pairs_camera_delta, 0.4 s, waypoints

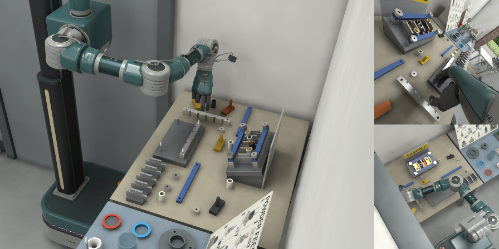R 73 -80 1823, -4 73 68, -11 68 -73, 30, tips 15 24 124, 24 69 126, 6 69 125, -10 40 66, -22 39 60. Base. Camera 1170, 5 -78 -63

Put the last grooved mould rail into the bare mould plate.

position x=+9 y=+18 z=+50 rotation rx=+0.4 ry=+11.0 rz=+8.6 grip=-1 thumb thumb_x=+0 thumb_y=+0 thumb_z=+0 index index_x=+0 index_y=+0 index_z=+0 middle middle_x=+0 middle_y=+0 middle_z=+0 ring ring_x=+0 ring_y=+0 ring_z=+0 little little_x=+0 little_y=+0 little_z=+0 | base forward=+0 left=+0 turn_left=+0.0
